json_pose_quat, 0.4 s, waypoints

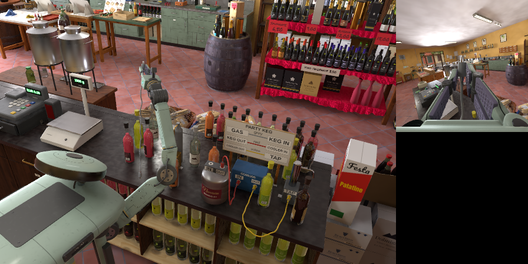R 757 204 706, 51 84 18, 86 -48 -16, 16. Base. Camera -359 -869 1306, 71 46 -54, 56 -83 3
{"arm": {"position": [0.757, 0.204, 0.706], "rotation": [0.431, -0.583, -0.269, -0.635], "gripper": 0.016}, "base": [0.000, 0.000, 0.000]}

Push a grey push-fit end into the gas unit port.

{"arm": {"position": [0.760, 0.205, 0.704], "rotation": [0.431, -0.583, -0.269, -0.634], "gripper": 0.000}, "base": [-0.079, -0.011, 0.000]}
